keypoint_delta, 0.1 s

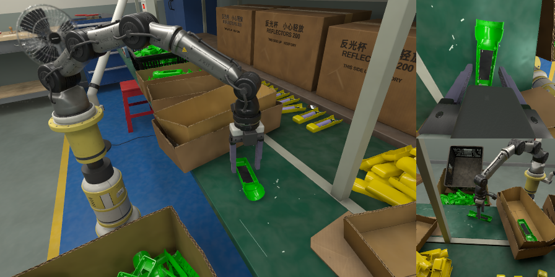R 80 438 528, 0 100 0, -99 0 -15, 58. Camera 481, -3 54 84, 100 6 0

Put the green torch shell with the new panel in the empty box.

R500507500
